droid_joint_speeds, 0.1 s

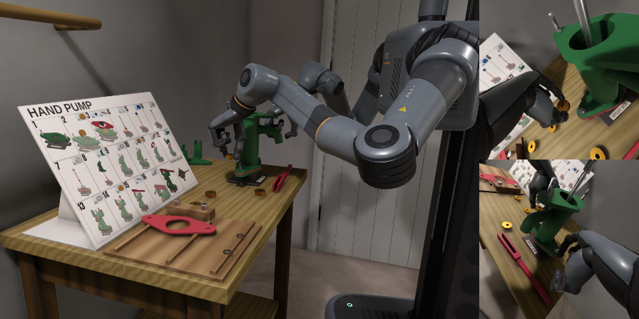R joints 10 31 -39 144 11 -97 46, 416 -72 104, -2 8 -100, 98 22 -1, 14, tips 17 25 108, 26 67 109, 6 44 75, -13 40 67. L joints 30 46 -36 122 42 -76 35, 546 98 93, -5 -6 -100, -90 43 2, 13, tips 17 -26 124, 25 -66 125, 6 -45 63, -14 -43 56. Torso joints 553. Base. Camera 395 1017 326, 13 -96 -26, -99 -14 1

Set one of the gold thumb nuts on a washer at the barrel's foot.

[0.00, 0.00, 0.00, 0.00, 0.00, 0.00, 0.00, 0.86, 0.000, 0.000, 0.000, 0.000, 0.000, 0.000, 0.000, 0.000, 0.000, 0.000, 0.000, 0.000, -0.08, -0.03, -0.10, 0.21, -0.17, -0.08, 0.17, 1.00, 0.000, 0.000, 0.000, 0.000, 0.000, 0.000, 0.000, 0.000, 0.000, 0.000, 0.000, 0.000, 0.000, 0.000, 0.000, 0.00]
